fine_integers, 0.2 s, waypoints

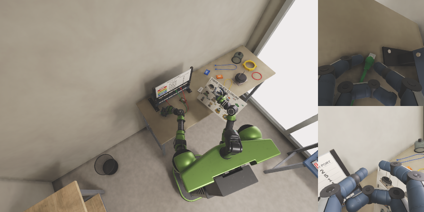R 573 -340 1236, 95 -27 -15, -30 -92 -24, 0, tips 0 -14 147, 12 22 147, -12 -22 98. L 697 149 868, 32 65 -69, 89 4 45, 0, tips 0 13 146, 12 -21 147, -12 22 97. Base. Camera -32 371 2552, 43 -11 -89, -34 -94 -5
57295,-34015,123612,22909,-6184,20317,0,0,-1449,14675,1152,2185,14705,-1151,-2166,9763,69707,14853,86758,-17119,-21357,-11482,0,0,1284,14581,1151,-2143,14675,-1152,2158,9715,0,0,0

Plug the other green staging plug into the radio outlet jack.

57286,-34026,123609,22909,-6185,20316,0,0,-1433,14673,1151,2240,14668,-1152,-2201,9676,69736,14901,86424,-17112,-21358,-11493,0,0,1301,14500,1152,-2201,14600,-1152,2156,9696,1,-4,0
